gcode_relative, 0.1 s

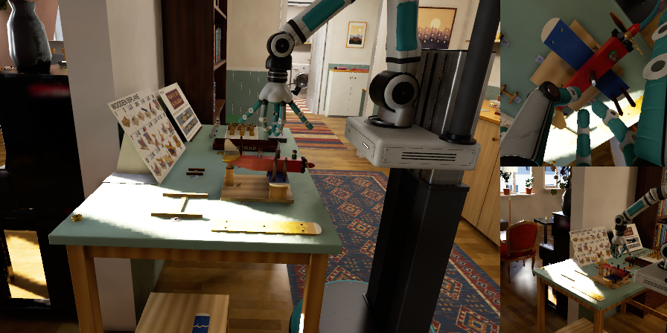R 429 33 203, 1 0 -100, 20 98 0, 22, tips 0 -19 147, 112 -36 130, 11 16 147, -11 15 147, -112 -36 130. Base. Camera 514 1087 455, -1 -94 -34, -100 0 4

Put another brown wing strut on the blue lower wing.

G91 G1 X8.2 Y-24.2 Z-0.5 A0.4 B0.0 C-2.5 S21.9
